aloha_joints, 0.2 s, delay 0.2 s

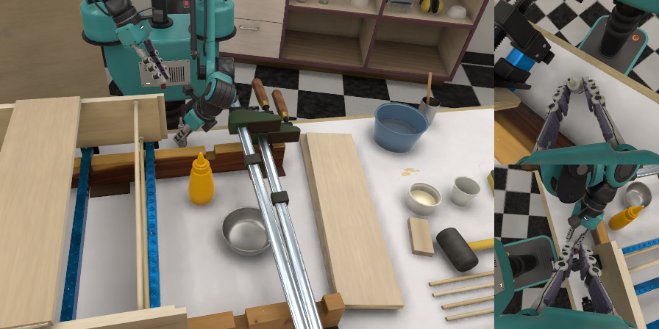R joints -9 0 135 24 73 -57, 417 -16 247, 22 43 -88, 89 -45 0, 11. L joints -6 53 157 27 111 55, 436 31 46, -39 -38 -84, -70 71 0, 26. Torso joints 112. Camera 1443 -20 892, -70 18 -69, 19 98 6
[-0.097, 0.922, 2.747, 0.466, 1.932, 0.961, 0.22, -0.160, 0.005, 2.352, 0.418, 1.283, -1.002, 0.10, 0.112]

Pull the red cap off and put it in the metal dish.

[-0.097, 0.924, 2.745, 0.465, 1.932, 0.961, 0.16, -0.148, 0.143, 2.104, 0.417, 1.282, -1.004, 0.00, 0.112]
